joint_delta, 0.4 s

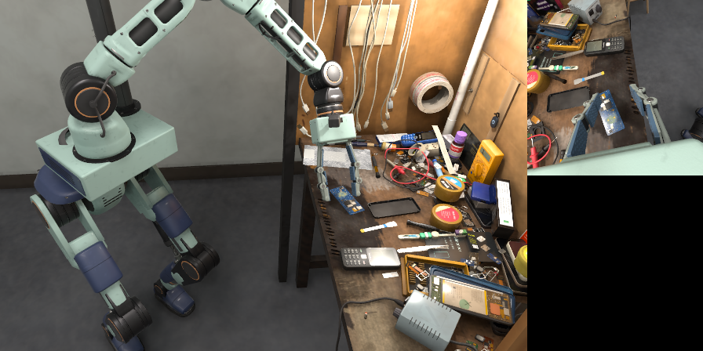R joints -68 50 -26 90 153 -44 107, 522 322 56, 50 -36 -79, -59 -80 -1, 65. Torso joints 269. Camera 859 -366 727, -50 58 -64, 76 65 0

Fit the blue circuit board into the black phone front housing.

R519485528506491510486500
